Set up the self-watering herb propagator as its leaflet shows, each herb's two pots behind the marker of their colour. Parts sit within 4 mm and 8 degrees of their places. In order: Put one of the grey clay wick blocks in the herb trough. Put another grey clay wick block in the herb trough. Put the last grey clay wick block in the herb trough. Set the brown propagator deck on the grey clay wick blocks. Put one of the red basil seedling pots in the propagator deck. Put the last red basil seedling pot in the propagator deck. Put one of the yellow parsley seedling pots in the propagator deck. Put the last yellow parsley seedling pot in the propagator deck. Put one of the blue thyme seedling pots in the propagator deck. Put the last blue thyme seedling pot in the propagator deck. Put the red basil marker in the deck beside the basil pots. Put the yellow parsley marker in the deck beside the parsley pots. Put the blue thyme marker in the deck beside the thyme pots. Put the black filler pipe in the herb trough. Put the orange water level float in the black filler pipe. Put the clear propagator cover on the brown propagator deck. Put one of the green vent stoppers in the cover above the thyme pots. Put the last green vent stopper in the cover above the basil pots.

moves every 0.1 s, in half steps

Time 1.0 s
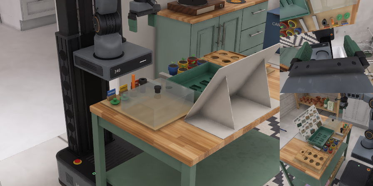C526 R499631672501600500427500432094e467573753

R501502504
R506508504
R506516506
R511532513
R515550520500500500460
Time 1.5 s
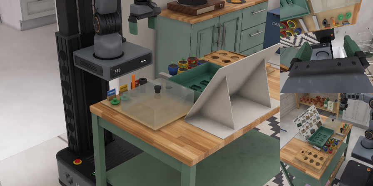C526 R500635674501600500427501432090e467573754

R520568527500500500460
R521582531500500500460
R522592535501500502465
R525594536
R525594536
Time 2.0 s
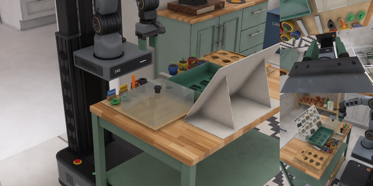C526 R505655682500600500427500432049e468573753

R522594535
R522596533
R521596531
R517594526
R513588521
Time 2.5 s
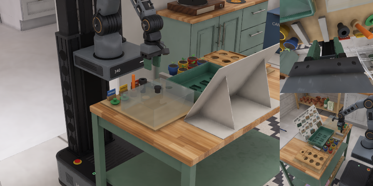C526 R510683690500600500427500432041e475576746

R510576511
R506560506
R503544503
R503530501
R503516501
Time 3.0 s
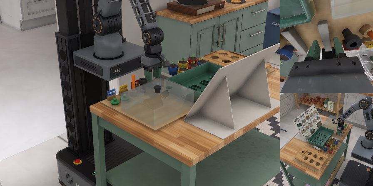C526 R510695691500600500426500432041e482580738

R503506501
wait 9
R505504503
R506504504
hold
hold
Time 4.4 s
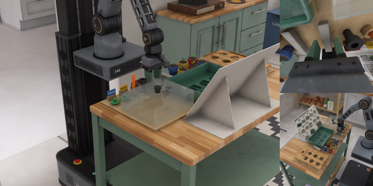C526 R510696691500600500426500432041e482580738

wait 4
R503510501
R503518501
R503526501
R503530501500500500460
R503524501
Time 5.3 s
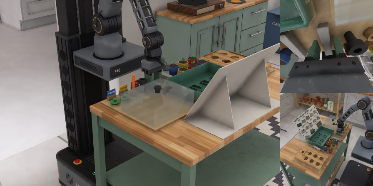C526 R510700691501600500427500432041e484582735

R503516501
R503508503
hold
hold
hold
hold
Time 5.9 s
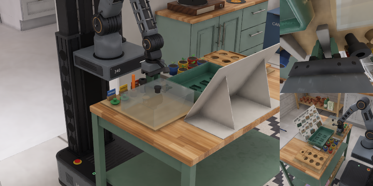C526 R510702691501600500427500432024e485583734

R503494501
R503478501
R504454501
R505434503
R509418501
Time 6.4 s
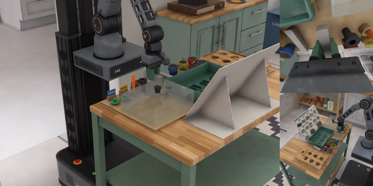C526 R511690691501600500427501432024e481579740

R515410499
R524420496
R532440496
R544468492
R554496490
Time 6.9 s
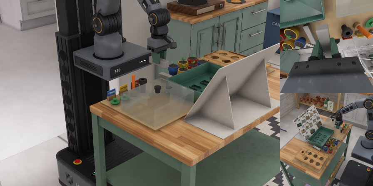C526 R518674689501600500427500432024e476576747

R571518485
R586528480
R598532478
R602534476
R602536476
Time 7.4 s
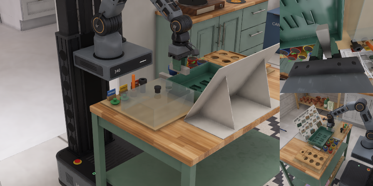C526 R542681683500600500427500432024e492585737

R602538476
R595540476
R584542480
R561546486
R535548492
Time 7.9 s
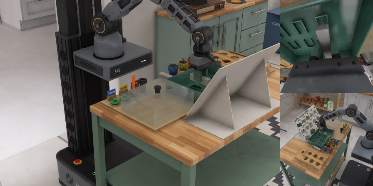C526 R562692678500600500427500432024e508600729

R516540497
R508528499
hold
hold
hold
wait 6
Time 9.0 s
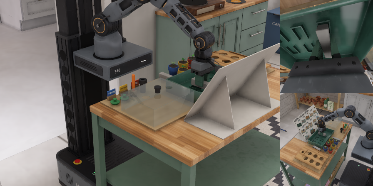C526 R563696678501600500427501432024e510604727

R502508499
R500514500
R500514500
R503512501
R503514501
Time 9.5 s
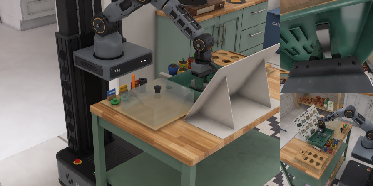C526 R563699678501600500427501432024e510605726

R503518501
R503514501
R503510501
hold
hold
R503504501500500500511
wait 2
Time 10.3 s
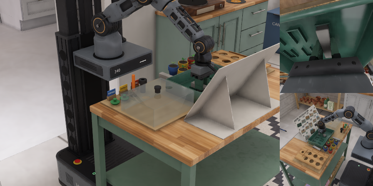C526 R563701678501600500427501432024e511606726

hold
hold
hold
hold
hold
R503492501
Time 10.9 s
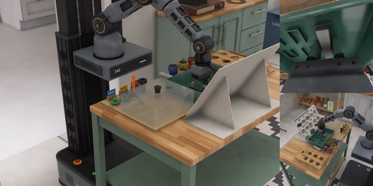C526 R563701678501600500427501432035e511606726

R501480502
R501464502
R497454505
R486452515
R468460532501500502506
